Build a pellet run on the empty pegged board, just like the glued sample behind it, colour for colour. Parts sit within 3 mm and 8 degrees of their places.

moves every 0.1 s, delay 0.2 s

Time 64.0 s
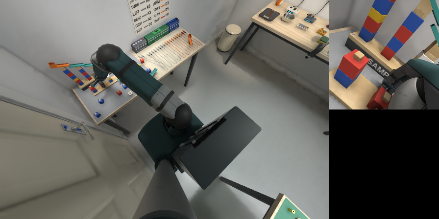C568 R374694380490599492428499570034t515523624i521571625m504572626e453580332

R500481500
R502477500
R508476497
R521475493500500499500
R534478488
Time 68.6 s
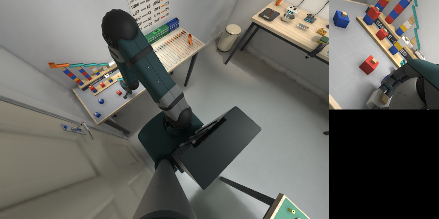C568 R431687364502600504424499564025t515527624i521567625m504567625e476549327

R468479543500503500500
R467489546500503501500
R467498547500503501500
R467504548500503501500
R469513547
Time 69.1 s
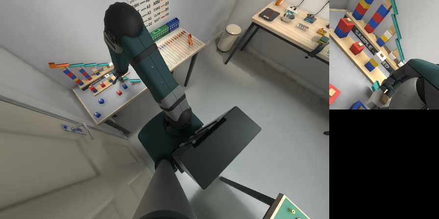C568 R416675384502600502427500568025t515527624i521567625m504567625e474553330

R473521543501502501500
R483526529
R492526515501501501500
R497516505
R499506501
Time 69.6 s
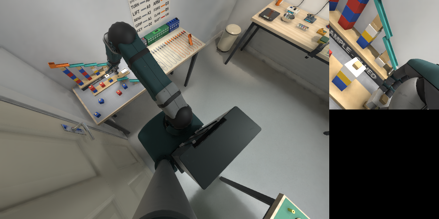C568 R402684404502600502429500570025t515527624i521567625m504567625e467570341

hold
hold
R500505501
R500510501
R500511500
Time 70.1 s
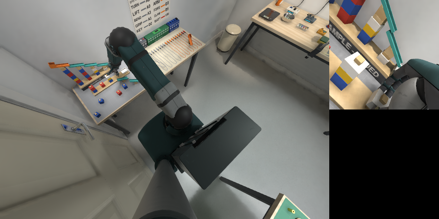C568 R401687405501600502429499571025t515527624i521567625m504567625e466572342

R500510500
R500508500
R500507500
R501506500
R501506500
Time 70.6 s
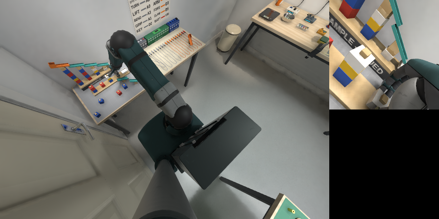C568 R401692406501600503429499571025t515527624i521567625m504567625e465575343

hold
R500502500
hold
hold
R500500500
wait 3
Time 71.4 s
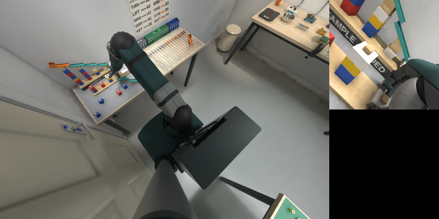C568 R401694406501600503429499571025t515527624i521567625m504567625e465576343

R500500500
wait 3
Rt502513497i500492498m500496499
Rt500504500i500498500m500499500
Rt500499500i500501500m500501500
Rt500497500i500503500m500503500
Rm500503500
Ri500502500
Rt500499500
Rt500499500i500501500m500501500
R500498500t500493500i500506500m500507500
R500492500i500506500
